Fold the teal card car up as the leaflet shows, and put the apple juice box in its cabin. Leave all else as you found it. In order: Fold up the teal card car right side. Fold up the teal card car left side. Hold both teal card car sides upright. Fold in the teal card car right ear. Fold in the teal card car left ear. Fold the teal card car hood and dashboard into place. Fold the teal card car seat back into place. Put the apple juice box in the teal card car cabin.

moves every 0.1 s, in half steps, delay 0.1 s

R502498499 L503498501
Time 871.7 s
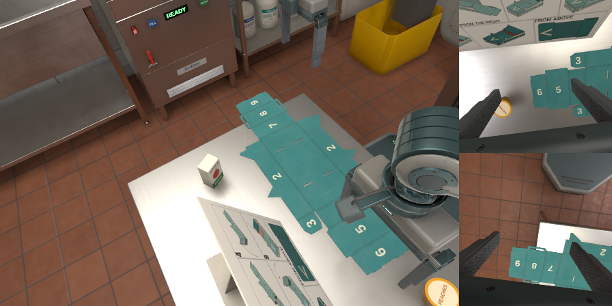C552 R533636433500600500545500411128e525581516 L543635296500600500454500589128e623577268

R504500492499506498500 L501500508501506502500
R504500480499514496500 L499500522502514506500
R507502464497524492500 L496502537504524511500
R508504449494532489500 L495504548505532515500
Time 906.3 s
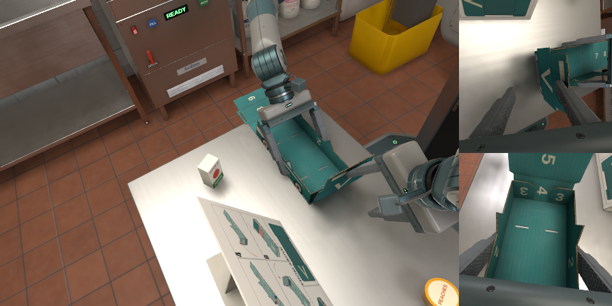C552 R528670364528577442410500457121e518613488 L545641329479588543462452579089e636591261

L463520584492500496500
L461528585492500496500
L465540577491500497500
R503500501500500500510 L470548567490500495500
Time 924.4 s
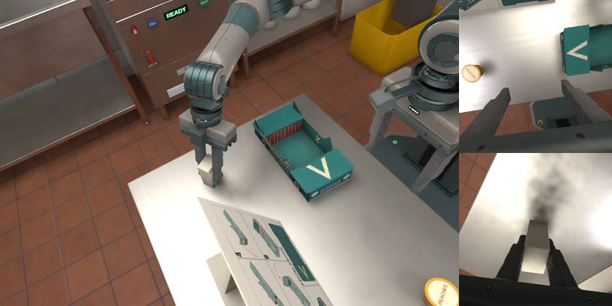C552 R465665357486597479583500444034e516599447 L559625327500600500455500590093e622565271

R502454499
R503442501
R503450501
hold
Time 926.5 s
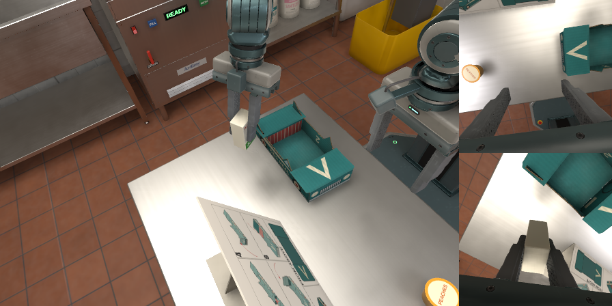C552 R495634364485596478583501444034e513584463 L559625327500600500455500590093e622565271

R624518530
R620526530
R601534525
R580536520
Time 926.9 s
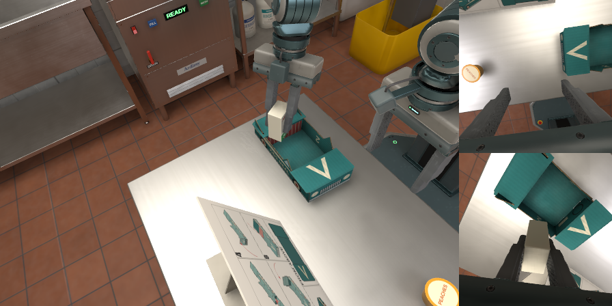C552 R515637369485596478583501444034e513586467 L559625327500600500455500590093e622565271

R551528513
hold
hold
hold
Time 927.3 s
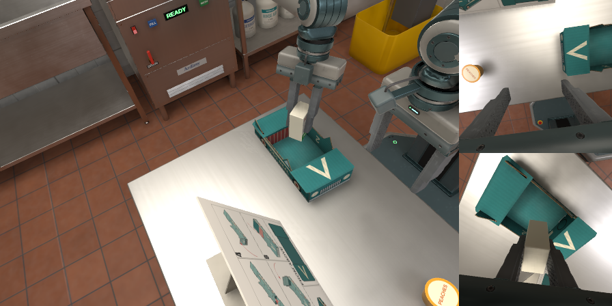C552 R523642371486597479583500444034e513588467 L558625327500600500455500590093e621565271

hold
R503520501
R503544501
R503574501
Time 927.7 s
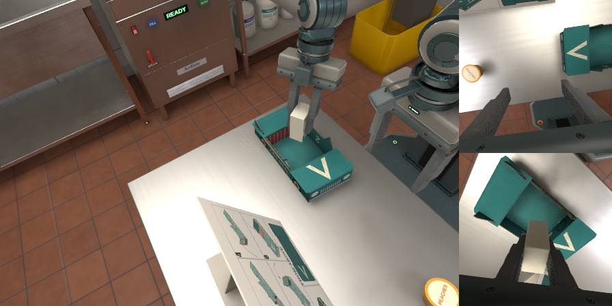C552 R523645371486597479583500444034e513590467 L559624327500600500455500590093e621565271

R503590501
R503586501
R503570501
R501546502
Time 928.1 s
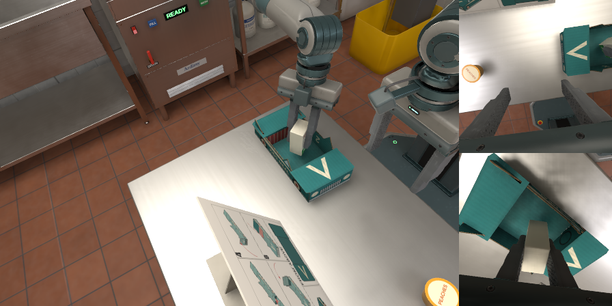C552 R523661371486597479583500445034e513599468 L558625327500600500455500590093e621565271

R503530501
R503518501
R503510501
R501504502
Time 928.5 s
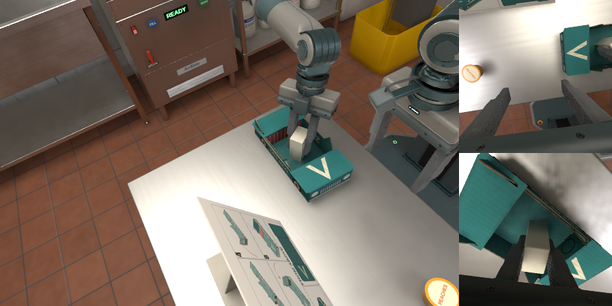C552 R523664371486597479583500444034e514602468 L559625327500600500455500590093e621565271

hold
hold
R503498501500500500522
hold
hold
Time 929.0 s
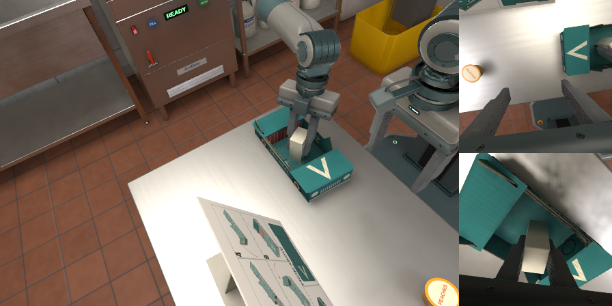C552 R523664371486597479583500445051e514602468 L559625327500600500455500590093e621565271

hold
R501496502
R501492502
R501480502
R503462501
